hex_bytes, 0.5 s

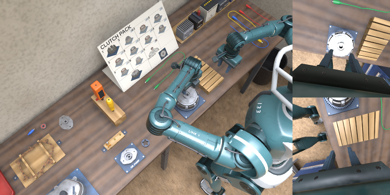R 336 1171 718, -2 100 0, -68 -2 74, 40. L 156 1178 610, 2 100 1, 74 -2 68, 50. Base. Camera 1328, -3 90 43, 100 4 0

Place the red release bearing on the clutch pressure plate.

800800800800800800A298018057838008008008A9800800800
